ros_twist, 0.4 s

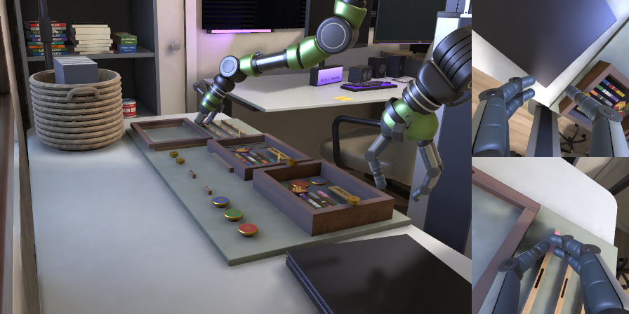R 203 -772 778, -26 -60 -76, -93 -4 35, 1, tips 0 -9 145, 12 7 146, -12 11 147. L 564 66 889, -1 0 -100, 8 -100 0, 47, tips 0 32 145, 12 -32 147, -12 -32 147. Base. Camera 1313 333 1196, -72 -61 -33, -66 75 2

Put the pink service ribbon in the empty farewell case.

right_twist: {linear: {x: 0.024, y: 0.061, z: 0.113}, angular: {x: 0.15, y: -0.09, z: -0.02}}
right_gripper: {position: 0.000}
right_thumb: {thumb_x: 0.000, thumb_y: 0.000, thumb_z: 0.000}
right_index: {index_x: 0.000, index_y: 0.000, index_z: 0.000}
right_middle: {middle_x: 0.000, middle_y: 0.000, middle_z: 0.000}
left_twist: {linear: {x: 0.000, y: 0.000, z: 0.000}, angular: {x: 0.00, y: 0.00, z: 0.00}}
left_gripper: {position: 0.047}
left_thumb: {thumb_x: 0.000, thumb_y: 0.000, thumb_z: 0.000}
left_index: {index_x: 0.000, index_y: 0.000, index_z: 0.000}
left_middle: {middle_x: 0.000, middle_y: 0.000, middle_z: 0.000}
cmd_vel: {linear: {x: 0.000, y: 0.000}, angular: {z: 0.000}}
